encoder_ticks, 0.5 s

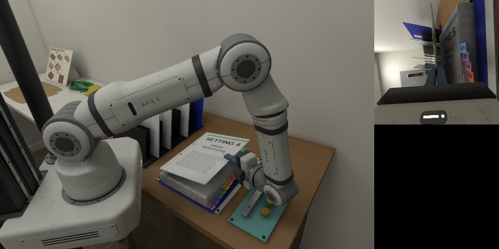R joints 9 65 102 58 88 98, 467 130 88, -38 91 -16, 11 -12 -99, 4. Torso joints 583. Base. Camera 275 -510 609, 8 87 -49, 99 -14 -8
2145,2792,3211,2707,3044,3159,4,583,0,0,2048

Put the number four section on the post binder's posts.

2146,2819,3192,2708,3040,3153,0,584,0,0,2048
